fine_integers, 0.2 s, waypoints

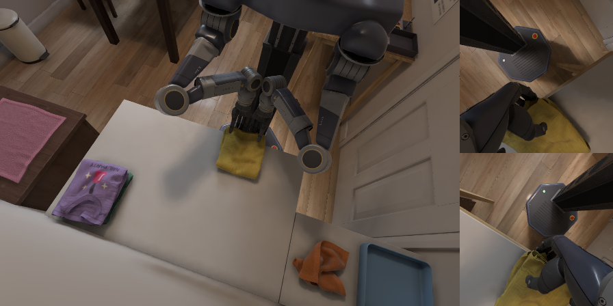R 236 -76 820, 82 1 -58, -58 -1 -82, 44, tips 15 18 124, 21 77 125, 4 78 125, -13 75 122, -28 76 109. L 226 46 820, 82 6 -58, 57 4 82, 45, tips 15 -18 124, 21 -77 125, 4 -79 125, -13 -74 122, -27 -76 109. Base. Camera 696 38 1615, -41 -9 -91, -37 92 7
23578,-7631,81993,-16543,16321,-8414,4428,1509,1830,12433,2098,7742,12539,409,7775,12529,-1281,7461,12188,-2752,7619,10923,22609,4565,81966,15955,17123,8876,4483,1523,-1810,12446,2081,-7732,12549,425,-7855,12522,-1279,-7448,12163,-2741,-7628,10914,0,0,0

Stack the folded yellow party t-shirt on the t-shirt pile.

23446,-7666,81660,-16542,16316,-8410,3571,1504,2145,12454,2099,7315,12537,408,7318,12533,-1281,6861,12188,-2752,7119,10923,22510,4626,81634,15958,17121,8872,3509,1522,-2153,12465,2082,-7264,12575,425,-7055,12522,-1279,-6948,12162,-2741,-7128,10914,-12,2,1
